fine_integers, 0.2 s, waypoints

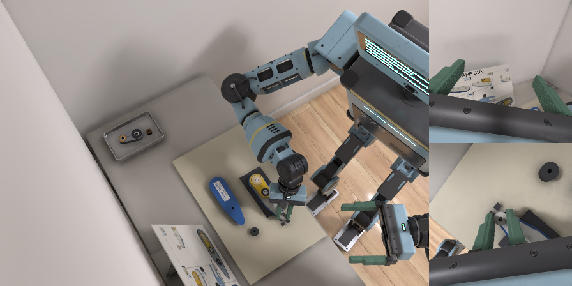R 448 -72 44, 30 26 -92, 65 -76 0, 20. L 515 118 480, 72 -69 -7, -69 -71 -11, 110. Base. Camera 911 126 1444, -31 -34 -89, -73 69 -2
44760,-7162,4391,-27652,-10264,-5750,1970,51498,11841,47979,18322,-8531,17855,11000,0,0,0

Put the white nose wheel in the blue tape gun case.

44746,-7163,3888,-27641,-10271,-5747,0,51531,11830,48004,18320,-8531,17856,11000,8,-3,0
